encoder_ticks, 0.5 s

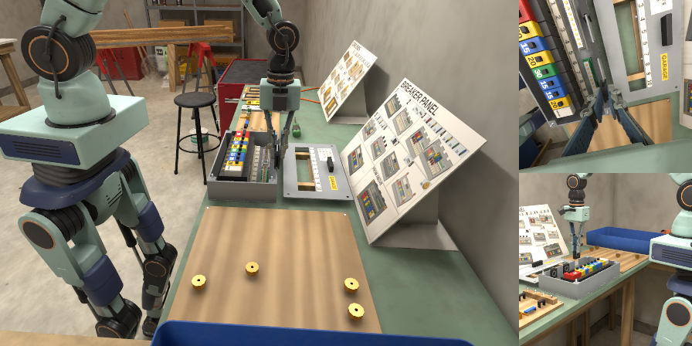R joints -16 33 1 109 0 38 98, 480 135 110, 0 0 -100, 99 16 1, 12. Torso joints 452. Base. Camera 580 -583 486, -17 83 -53, 98 21 1
1866,2424,2057,3286,2044,2479,3163,12,452,0,0,2048

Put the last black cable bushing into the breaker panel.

1864,2463,2054,3288,2045,2437,3162,0,452,0,0,2048
